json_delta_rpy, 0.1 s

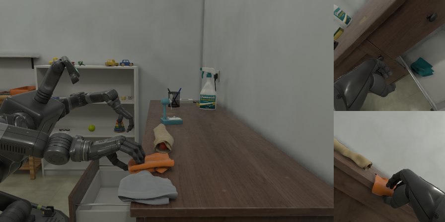R 642 -472 806, 74 4 -67, 67 4 74, 26, tips 15 25 124, 21 65 125, 4 67 125, -13 63 122, -27 66 109. L 504 356 692, -10 -1 -99, -99 0 10, 22, tips 15 -28 124, 21 -66 125, 4 -66 125, -12 -66 122, -28 -67 110. Base. Camera 706 -1235 1108, 3 98 -18, 100 -3 1

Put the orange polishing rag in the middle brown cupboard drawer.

{"right": {"position": {"x": 0.6, "y": 0.4, "z": 1.6}, "grip": 0.18, "thumb": {"thumb_x": 0.0, "thumb_y": 2.2, "thumb_z": 0.0}, "index": {"index_x": 0.0, "index_y": -1.5, "index_z": 0.0}, "ring": {"ring_x": 0.0, "ring_y": -1.8, "ring_z": 0.0}, "little": {"little_x": 0.0, "little_y": -1.4, "little_z": 0.0}}}
